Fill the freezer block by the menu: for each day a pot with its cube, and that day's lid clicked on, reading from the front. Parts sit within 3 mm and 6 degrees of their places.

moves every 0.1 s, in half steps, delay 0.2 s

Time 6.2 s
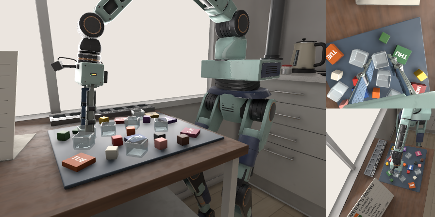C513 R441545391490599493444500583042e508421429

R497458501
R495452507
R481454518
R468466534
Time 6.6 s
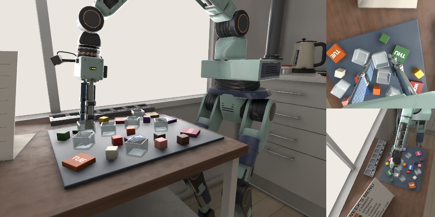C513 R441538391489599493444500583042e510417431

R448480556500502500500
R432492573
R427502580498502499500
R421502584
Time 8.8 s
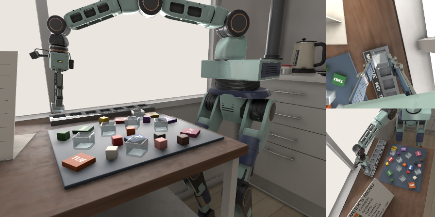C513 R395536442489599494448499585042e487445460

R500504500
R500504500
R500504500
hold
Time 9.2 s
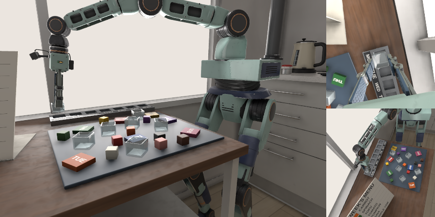C513 R395537442489599494448499585042e487446460

hold
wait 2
R500508500
R501514498501500498500
R501520498
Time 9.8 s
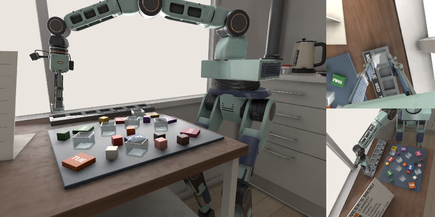C513 R395537442489599494448499585042e487447460

R500520500
R499520502
R500518500
R500516500
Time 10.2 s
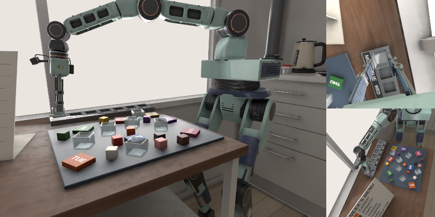C513 R395542442490599494448499585042e486451459

R500512500
hold
hold
R500502500500500500519
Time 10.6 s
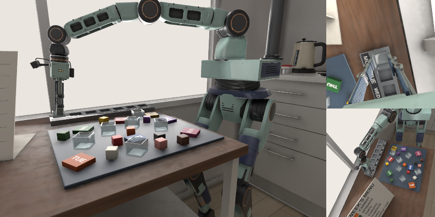C513 R395544442489599494448499585042e486452459

hold
hold
hold
hold
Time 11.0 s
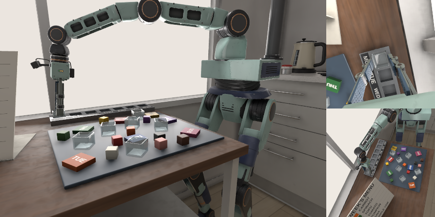C513 R395545442489599494448499585060e486452459

hold
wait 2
R500488500
R502476501
R509462499
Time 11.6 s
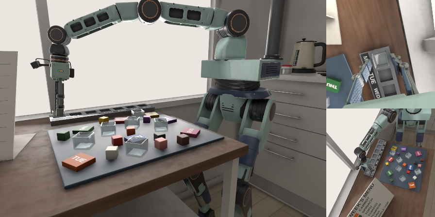C513 R395544442489599494448499585062e486451459

R522458499
R546464498501502498500
R575480497502504494500
R601490497502506494500
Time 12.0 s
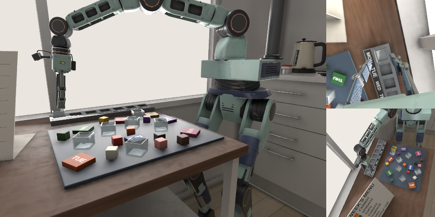C513 R400536442490599494448500586062e489437459

R622494499502508494500
R630498501503508493500
R631502499504506491500
R629502498504506491500
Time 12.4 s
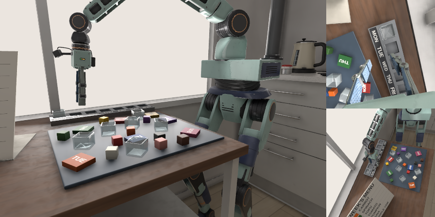C513 R425534441492600496453500588062e500414456

R633500500503508493500
R628502500503508493500
R627506497504508491500
R605510499503506493500
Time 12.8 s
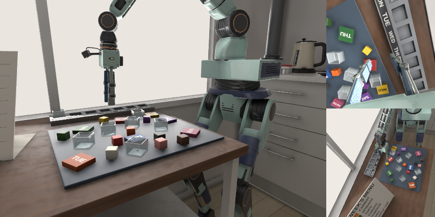C513 R454535441496600498458500591062e513399454

R584512501502504494500
R556508500502504494500
R529504499
R511504500
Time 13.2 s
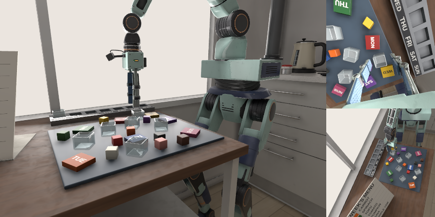C513 R472536441499600500462500592062e520394452

hold
hold
hold
R498508499
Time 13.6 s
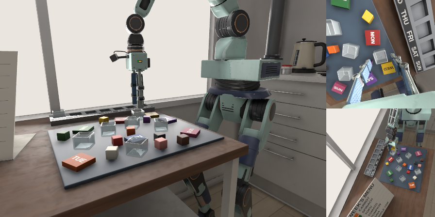C513 R474537441500600500462500592062e520394452

R501518498
R501526498
R500526500
R499524502
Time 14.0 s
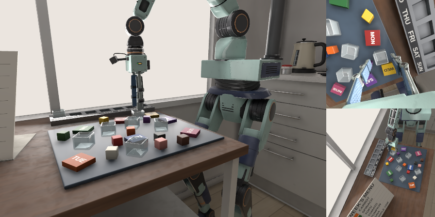C513 R474540440500600500462500592062e518396451

R500518500
hold
hold
hold
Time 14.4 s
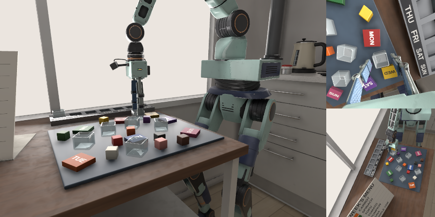C513 R474544440500600500462500592062e516398450

hold
R500500500500500500460
R500500500500500500460
R500500500500500500460
R500500500500500500460
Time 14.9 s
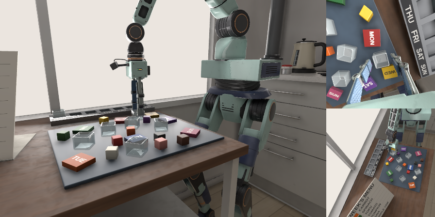C513 R474544440500600500462500592054e516398450

R500500500500500500490
R500500500500500500490
R500500500500500500490
hold
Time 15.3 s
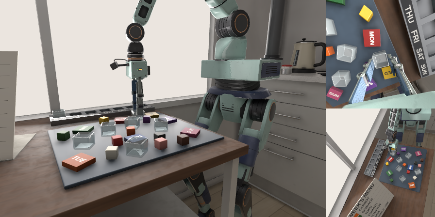C513 R474544440500600500462500592042e516398450

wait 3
R500488500
R497474501
R490460502
R477452503
R452456506500496500500
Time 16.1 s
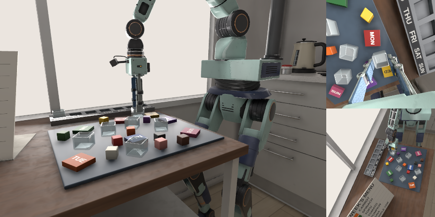C513 R473539441500600500462500592042e519395452

R422464510500494500500
R394482514501492498500
R376496515500492500500
R367502517499492502500
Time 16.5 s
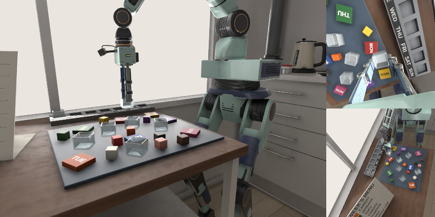C513 R457531443501600501458500591042e515397454

R367502517499490502500
R367502517499490502500
R369504516498492504500
R388510513498492504500
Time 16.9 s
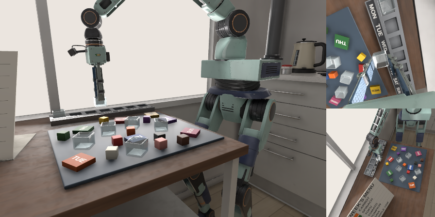C513 R428531447502600501452500588042e500415457

R413514511
R446516505500496504500
R473516502
R489512500
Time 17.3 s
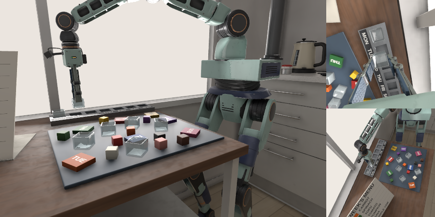C513 R409534449501600500448500585042e490434460

R496508500
hold
hold
hold
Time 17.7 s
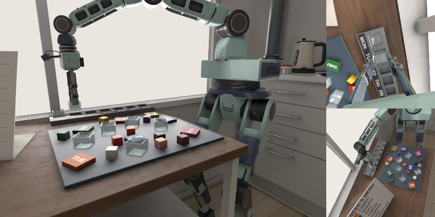C513 R407536450500600501447499585042e489436460

R500508500
R500516500
R500520500
R500520500
R500520500
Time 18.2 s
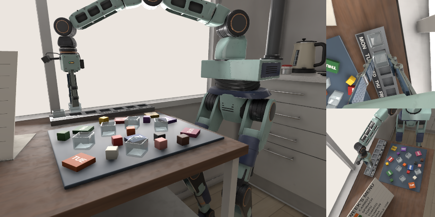C513 R407538450500600501447500585042e489438460

R500520500
R500516500
R500510500
R500506500
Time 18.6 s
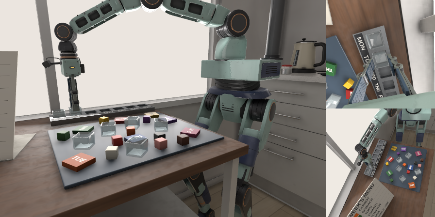C513 R407543450500600501447500585042e488440460

hold
hold
R500502500500500500519
hold
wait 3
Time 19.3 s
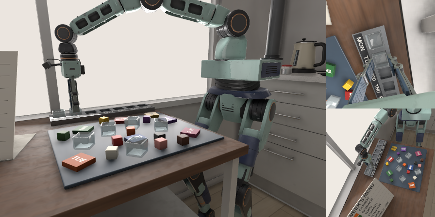C513 R407543450500600501447499585042e488441460

hold
hold
hold
hold
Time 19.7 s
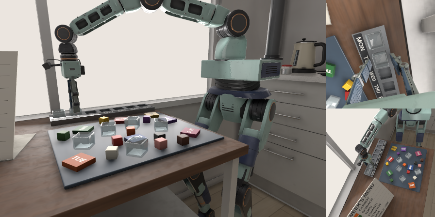C513 R407543450500600501447499585062e488441460

hold
R500488500
R503476499
R511464494500504500500
R525462487500508500500
R546470474500514500500
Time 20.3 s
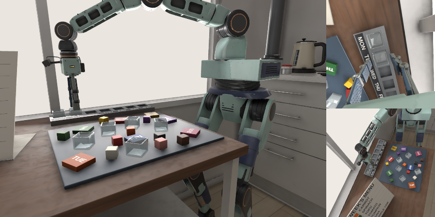C513 R408539449500600501449499586062e489436460

R568484462501520498500
R586494452501526498500
R597498445500530500500
R601498445500530500500e557436452
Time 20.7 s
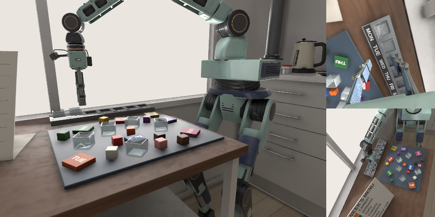C513 R422535441500600500462500592062e497421454

R601498445501530498500
R601498445501532498500
R601500447501530498500
R601504445499530497500
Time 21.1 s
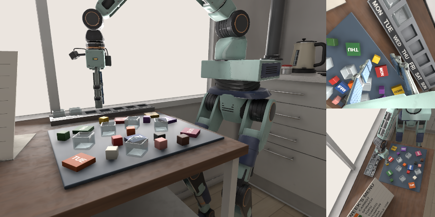C513 R445534429499600500485500599062e510408444

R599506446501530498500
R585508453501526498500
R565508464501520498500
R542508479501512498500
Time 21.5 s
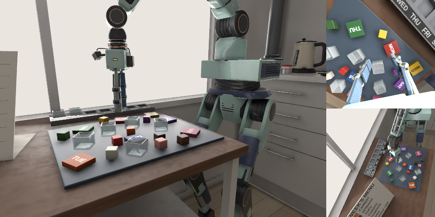C513 R466536417499600500507500600062e522401436

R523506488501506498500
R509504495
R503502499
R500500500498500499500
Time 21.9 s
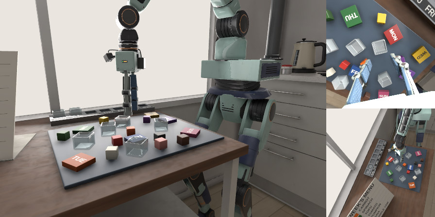C513 R472537414500600501514499599062e525400433

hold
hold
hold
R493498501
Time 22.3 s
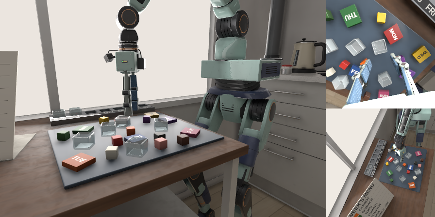C513 R472537414500600500514500599062e524400433

R481498505500502500500
R467500510
R458500513500502500500
R467502512
R482502507
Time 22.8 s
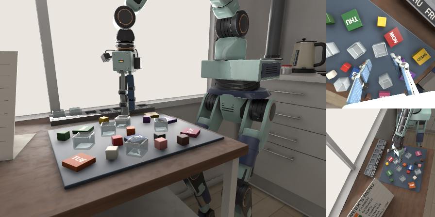C513 R467537415500600500515500599062e521402434

R493500501
hold
hold
hold
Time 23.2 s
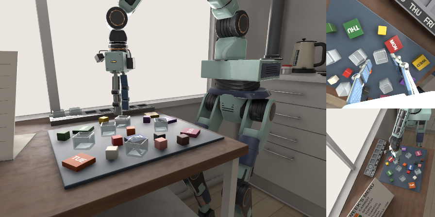C513 R463537417500600500515500599062e520403435

R502510501
R502520501500502500500
R500528500
R498530499
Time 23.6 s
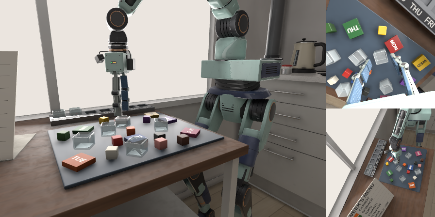C513 R463539417500600500516500599062e519405434

R500526500
R502520501
hold
R500502500
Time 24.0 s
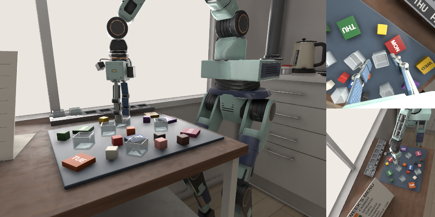C513 R463545417500600500516500599062e516408433

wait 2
R500500500500500500460
R500500500500500500460
R500500500500500500460
R500500500500500500460
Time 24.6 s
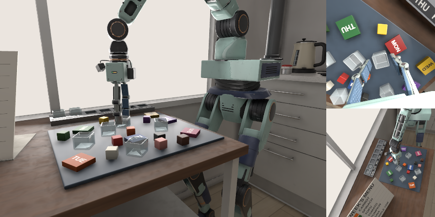C513 R463545417500600500516500599056e516408433

R500500500500500500490
R499500502500500500490
R499500502500500500490
R500500500
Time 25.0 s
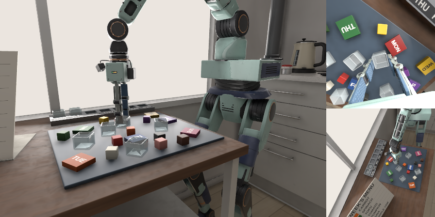C513 R463545417500600500516500599042e516408433

hold
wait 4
R500488500
R497474501
R493460506500496500500
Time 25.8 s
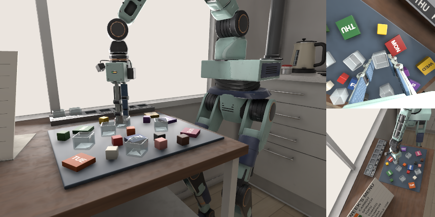C513 R463545417500600500516500599042e517407433

R486452513500492500500
R468456530500486500500
R449466548501476498500
R432482564501468498500
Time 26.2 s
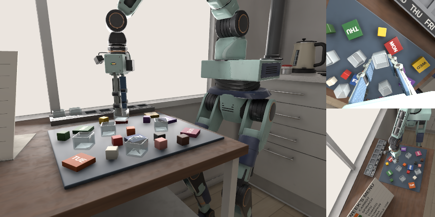C513 R461536419500600500512500599042e518403438

R420494577500462500500
R416502580497460501500
R413502583499458502500
R418502580500460500500
